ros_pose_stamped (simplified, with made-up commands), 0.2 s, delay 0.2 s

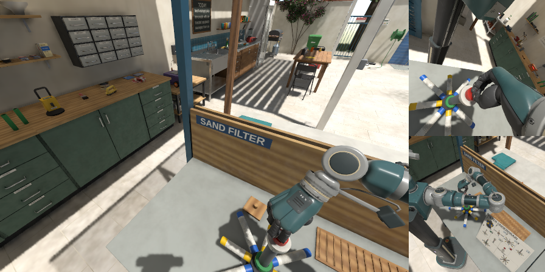R 277 -234 327, 1 0 -100, -31 95 0, 0, tips 15 43 121, 22 51 123, 6 52 123, -10 40 62, -21 39 56. Base. Camera 133 -15 769, 79 -11 -61, -14 -99 0
pose: {position: {x: 0.2767, y: -0.2341, z: 0.3271}, orientation: {x: -0.158, y: 0.987, z: -0.002, w: 0.003}}
gripper: {position: 0.0000}
thumb: {thumb_x: 0.0145, thumb_y: 0.0432, thumb_z: 0.1213}
index: {index_x: 0.0224, index_y: 0.0511, index_z: 0.1228}
middle: {middle_x: 0.0055, middle_y: 0.0517, middle_z: 0.1227}
ring: {ring_x: -0.0096, ring_y: 0.0402, ring_z: 0.0619}
little: {little_x: -0.0206, little_y: 0.0392, little_z: 0.0557}
base: {forward: 0.0000, left: 0.0000, turn_left: 0.000}

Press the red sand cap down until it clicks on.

pose: {position: {x: 0.2772, y: -0.2349, z: 0.3299}, orientation: {x: -0.162, y: 0.987, z: 0.001, w: -0.001}}
gripper: {position: 0.0171}
thumb: {thumb_x: 0.0150, thumb_y: 0.0268, thumb_z: 0.1239}
index: {index_x: 0.0239, index_y: 0.0667, index_z: 0.1253}
middle: {middle_x: 0.0066, middle_y: 0.0690, middle_z: 0.1250}
ring: {ring_x: -0.0096, ring_y: 0.0402, ring_z: 0.0630}
little: {little_x: -0.0203, little_y: 0.0395, little_z: 0.0570}
